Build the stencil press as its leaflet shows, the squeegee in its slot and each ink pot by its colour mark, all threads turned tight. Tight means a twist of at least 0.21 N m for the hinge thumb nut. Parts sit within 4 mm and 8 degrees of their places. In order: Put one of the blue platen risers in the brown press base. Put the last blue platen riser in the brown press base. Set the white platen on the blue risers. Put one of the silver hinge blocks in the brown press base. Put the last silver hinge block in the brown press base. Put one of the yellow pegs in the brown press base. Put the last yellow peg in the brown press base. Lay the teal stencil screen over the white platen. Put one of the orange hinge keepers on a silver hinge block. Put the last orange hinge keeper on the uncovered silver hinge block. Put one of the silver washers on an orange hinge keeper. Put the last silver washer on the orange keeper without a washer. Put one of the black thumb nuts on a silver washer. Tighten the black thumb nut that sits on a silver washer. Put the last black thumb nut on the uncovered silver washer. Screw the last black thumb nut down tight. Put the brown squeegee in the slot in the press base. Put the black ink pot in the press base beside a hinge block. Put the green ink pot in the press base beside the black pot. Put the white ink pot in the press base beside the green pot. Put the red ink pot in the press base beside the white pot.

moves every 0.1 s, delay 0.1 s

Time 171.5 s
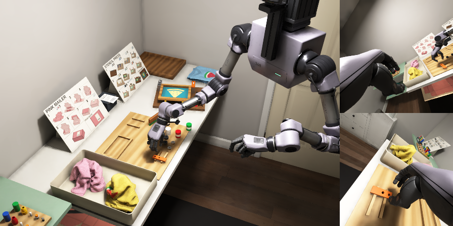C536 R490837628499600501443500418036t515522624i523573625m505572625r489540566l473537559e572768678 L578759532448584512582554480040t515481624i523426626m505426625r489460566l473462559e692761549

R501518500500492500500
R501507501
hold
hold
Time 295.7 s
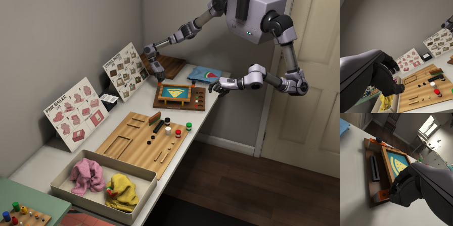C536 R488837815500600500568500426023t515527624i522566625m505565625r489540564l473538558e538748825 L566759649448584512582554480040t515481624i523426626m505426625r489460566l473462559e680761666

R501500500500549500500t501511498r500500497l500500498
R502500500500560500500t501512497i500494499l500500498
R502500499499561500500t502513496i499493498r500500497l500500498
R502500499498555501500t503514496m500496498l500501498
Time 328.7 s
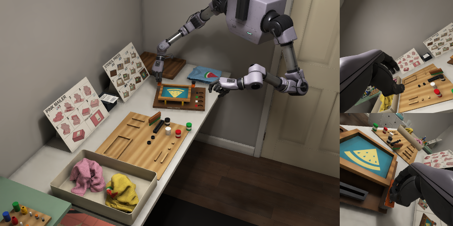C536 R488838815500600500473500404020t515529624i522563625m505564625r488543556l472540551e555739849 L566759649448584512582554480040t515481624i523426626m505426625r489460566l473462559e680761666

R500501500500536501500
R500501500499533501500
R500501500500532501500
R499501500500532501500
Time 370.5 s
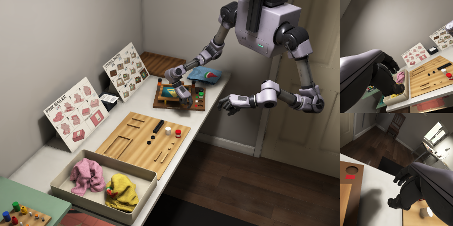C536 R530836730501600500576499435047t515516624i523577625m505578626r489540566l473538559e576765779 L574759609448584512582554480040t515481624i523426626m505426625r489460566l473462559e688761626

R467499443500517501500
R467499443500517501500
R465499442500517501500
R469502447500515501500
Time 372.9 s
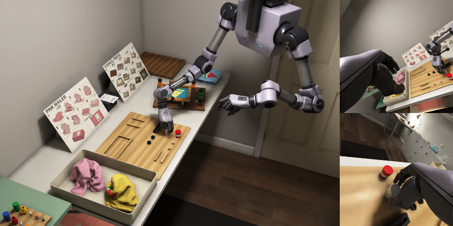C536 R504849685500600500536500407041t515519624i523574625m505574626r489540566l473538559e557763734 L574759608448584512582554480040t515481624i523426626m505426625r489460566l473462559e688761626

Rt500503500i500495500m500494500
Rt501503499i500498499m500497499
R500500500t501511497i500495498m500494497r500500497l500500498
Rt502520494i499492497m500491496
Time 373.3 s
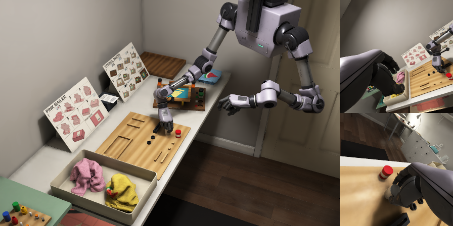C536 R504849685500600500536500407031t515522625i522568626m505568626r489540566l473538559e557763734 L574759608448584512582554480040t515481624i523426626m505426625r489460566l473462559e688761626

Rt502521494i499491498r500500497l500500497
Rt502521495i499490498m500490497r500500497
Rt502520495r500500497l500500498
Ri499489497m500489496r500500497l500500498
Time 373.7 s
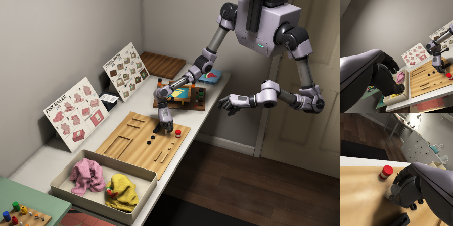C536 R504849685500600500536500407029t515525624i522568625m505568625r489540562l473538556e557763734 L574759608448584512582554480040t515481624i523426626m505426625r489460566l473462559e688761626

Rr500500497l500500498
hold
Rr500501497l500501498
hold
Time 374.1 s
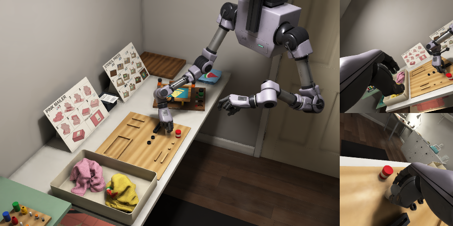C536 R504849685500600500536500407029t515524624i522568625m505568625r489540559l473538554e557763734 L574759608448584512582554480040t515481624i523426626m505426625r489460566l473462559e688761626

R500500499
Rr500501499l500501499
hold
hold
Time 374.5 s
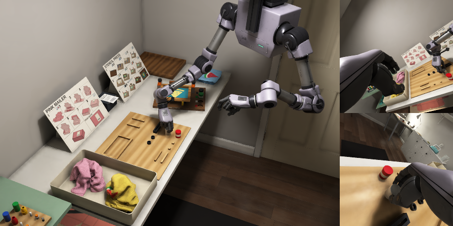C536 R504849685500600500536500407029t515524624i522568625m505568625r488541557l473539552e557763734 L574759609448584512582554480040t515481624i523426626m505426625r489460566l473462559e688761626

R500489500500499500500r500501500l500501499
R501478501
R503465506500497500500
R508459513500494500500
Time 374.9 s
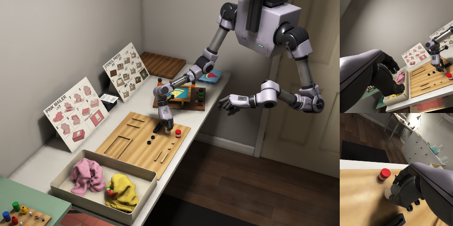C536 R504843685500600500537500407029t515524624i522568625m505568625r488543556l472540551e559764736 L574759608448584512582554480040t515481624i523426626m505426625r489460566l473462559e688760626

R517462528500492500500
R527472542500491499500
R535486552500491499500
R537494556500491499500
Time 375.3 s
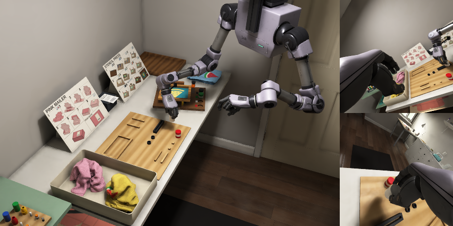C536 R512829698499600500548500412029t515524624i522568625m505568625r488543556l472540551e567768750 L574759608448584513582554480040t515481624i523426626m505426625r489460566l473462559e688760626

R538500556500491499500
R538501557500491499500
R537501556500491499500
R536500556500491499500
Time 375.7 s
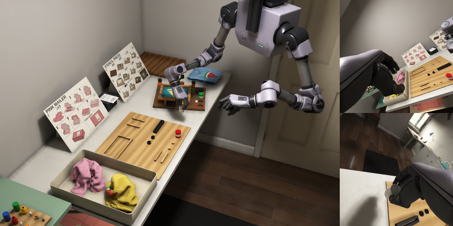C536 R528829721499600500558501419029t515524624i522568625m505568625r488543556l472540551e577766777 L574759609448584513582554480040t515481624i523426626m505426625r489460566l473462559e688760626

R536500556500491499500
R536501555500491499500
R537501555500491499500
R538500557500491499500
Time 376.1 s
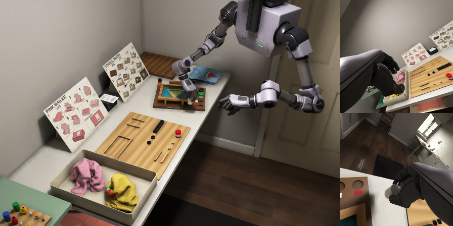C536 R542829744499600500568500427029t515524624i522568625m505568625r488543556l472540551e582753802 L574759608448584513582554480040t515481624i523426626m505426625r489460566l473462559e688760626

R537502556500491500500
R536506554500491500500
R528520542500492499500
R519532529500493499500
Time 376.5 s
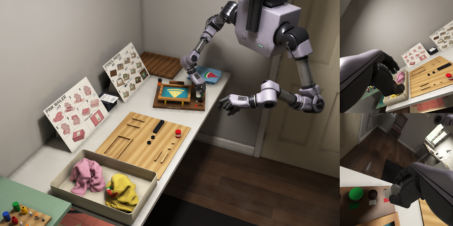C536 R556830764499600500576501435029t515524624i522568625m505568625r488543556l472540551e582732820 L574759609448584513582554480040t515481624i523426626m505426625r489460566l473462559e688760626

R511535514500495500500
R505529506500497500500
R500516501
R499506499501499500500
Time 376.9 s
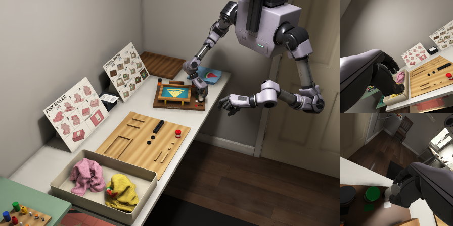C536 R561844772500600499581500441029t515524624i522568625m505568625r488543556l472540551e590740815 L574759608448584512582554480040t515481624i523426626m505426625r489460566l473462559e688761626

hold
hold
hold
R500502500
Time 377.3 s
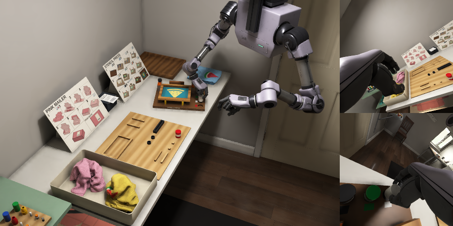C536 R561844772500600500581500442029t515524624i522568625m505568625r488543556l472540551e591742814 L574759608448584512582554480040t515481624i523426626m505426625r489460566l473462559e688761626

R500504500501500500500
R500505500
R500505500
R500506500
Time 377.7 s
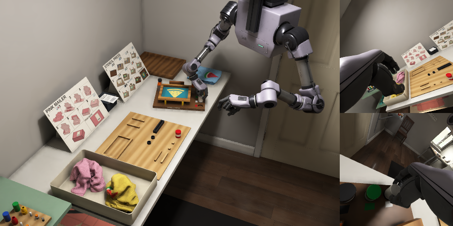C536 R561846772500600501581501442029t515524624i522568625m505568625r488543556l472540551e591744813 L574759608448584512582554480040t515481624i523426626m505426625r489460566l473462559e688761626

R500506500
R500506499
R500506500
R500505500
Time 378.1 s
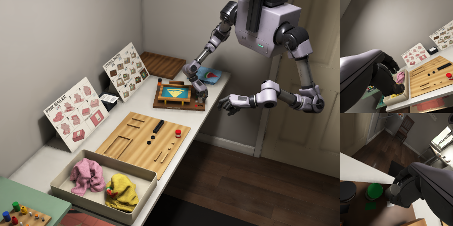C536 R561848772500600501581501442029t515524624i522568625m505568625r488543556l472540551e592746810 L574759608448584512582554480040t515481624i523426626m505426625r489460566l473462559e688761626

hold
R500501500
hold
hold
R500500500
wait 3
Rt501516496i500492498m500493498
Rt500505499i500497499m500497499
Rt500499500i500501500m500501500
hold
Ri500501500m500501500
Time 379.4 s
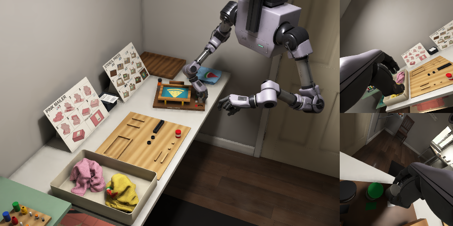C536 R561849772500600501581501442032t515522624i522569625m505569625r488543556l472540551e592747810 L574759608448584512582554480040t515481624i523426626m505426625r489460566l473462559e688761626

Rt500499500i500501500m500501500
Rt500497500i500503500m500503500
Rt500494500i501505500m500507500r500499503l500499502
Rt500496500m500505500r500498506l500499504
Ri500503500r500497507l500499504
Rr500499505l500499505
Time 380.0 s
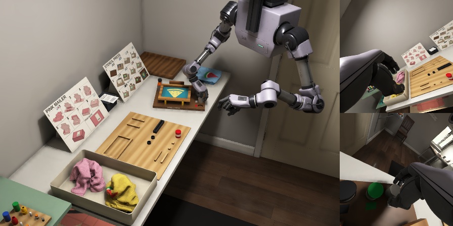C536 R561849772500600501581501442042t515518624i523574625m505576625r488542559l472539553e592747810 L574759608448584512582554480040t515481624i523426626m505426625r489460566l473462559e688761626

Rr500500504l500499504
Rl500499504
Rr500500502
hold
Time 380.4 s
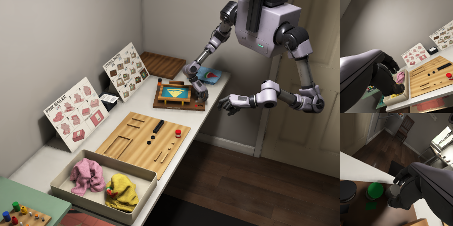C536 R561849772500600501581501442043t514517624i523575625m505576625r489540565l473538559e592747810 L574759608448584512582554480040t515481624i523426626m505426625r489460566l473462559e688761626

R500498500
R500488500
R499477498t501499500i500503500m500502500
R494470487500502500500
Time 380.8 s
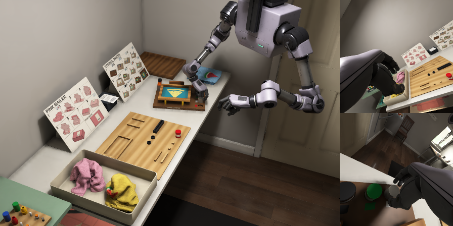C536 R561846772500600501581501442043t514517624i523575625m505576625r489540566l473538560e592745811 L574759608448584512582554480040t515481624i523426626m505426625r489460566l473462559e688761626

R487471472499504500500i500502500
R480482455499505500500t500499500
R475492444500505500500
R473499438500506500500
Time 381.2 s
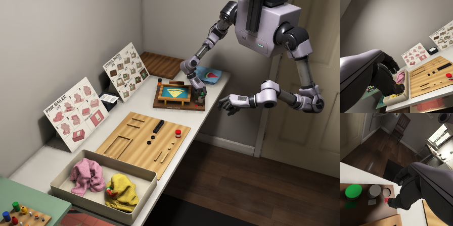C536 R555836759499600501578501437047t515516624i523578625m505578625r489540566l473538560e588743813 L574759609448584512582554480040t515481624i523426626m505426625r489460566l473462559e688761626

R472500439500506500500
R472500439500505500500
R473500439500505500500
R473500439500505500500
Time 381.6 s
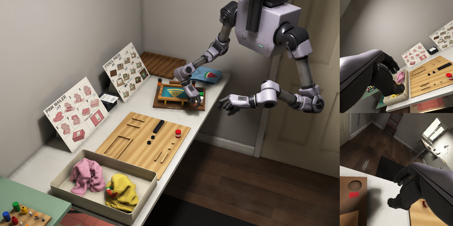C536 R544836734500600501573501432047t515516624i523578625m505578625r489540566l473538560e588761791 L574759608448584512582554480040t515481624i523426626m505426625r489460566l473462559e688761626

R472500439500506501500
R472500438500506501500
R474500440500505500500
R473499438499505500500
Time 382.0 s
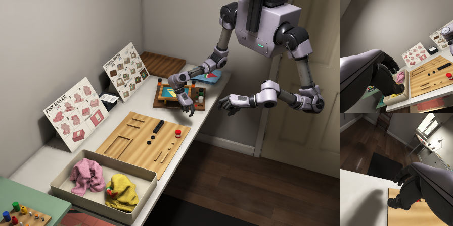C536 R533837708500600501567501426047t515516624i523578625m505578625r489540566l473538560e583770764 L574759609448584512582554480040t515481624i523426626m505426625r489460566l473462559e688761626

R473500440499505501500
R475503446500505501500
R478506452500505501500
R487513470
